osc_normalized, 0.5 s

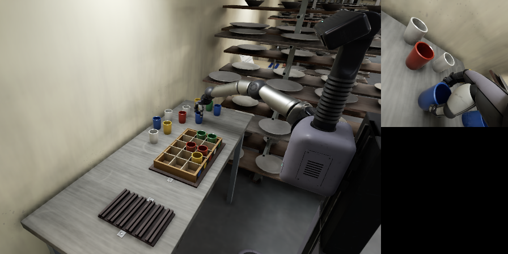R 655 -441 60, 0 0 -100, 80 -60 0, 43, tips 13 11 105, 20 66 106, 5 67 105, -8 34 54. Base. Camera 145 703 696, 38 -77 -50, -89 -46 4

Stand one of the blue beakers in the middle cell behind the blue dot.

[0.002, -0.002, 0.067, 0.000, 0.000, 0.000, 0.33, 0.000, 0.000, 0.000, 0.003, -0.020, -0.006, 0.000, -0.016, -0.003, 0.000, 0.007, -0.022, 0.000, 0.000, 0.000]
